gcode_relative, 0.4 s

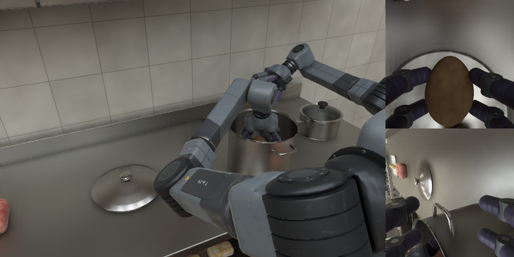R 794 -193 195, -5 83 -56, 4 -55 -83, 71, tips 23 -45 176, 22 45 176, -22 45 176, -22 -46 176. L 662 -137 75, 27 -25 -93, -54 -84 6, 42, tips 22 31 176, 22 -30 176, -22 -33 176, -22 33 176. Camera -105 462 699, 80 -33 -50, -40 -92 -2

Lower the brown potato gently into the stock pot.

T1 G91 G1 X0.0 Y-0.1 Z0.0 A0.0 B0.0 C0.0 S71.5
T2 G91 G1 X0.1 Y-0.4 Z-32.9 A0.0 B0.0 C0.0 S27.0
